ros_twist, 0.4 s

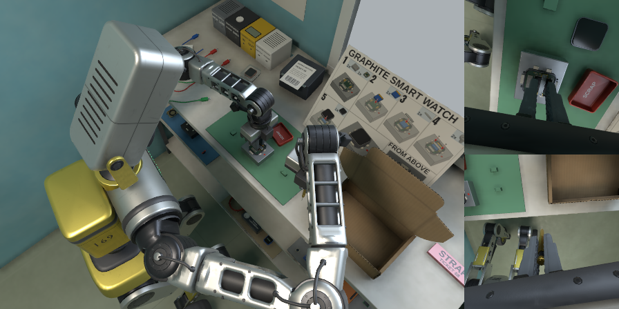R 398 -222 231, 1 0 -100, 31 -95 0, 8. L 431 33 56, 0 0 -100, 99 17 0, 14. Base. Camera 90 -458 1017, 22 45 -86, 85 -52 -5

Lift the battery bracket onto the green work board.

right_twist: {linear: {x: 0.000, y: 0.000, z: 0.000}, angular: {x: 0.00, y: 0.00, z: 0.00}}
right_gripper: {position: 0.000}
left_twist: {linear: {x: 0.001, y: 0.000, z: -0.005}, angular: {x: 0.00, y: 0.00, z: 0.00}}
left_gripper: {position: 0.014}
cmd_vel: {linear: {x: 0.000, y: 0.000}, angular: {z: 0.000}}
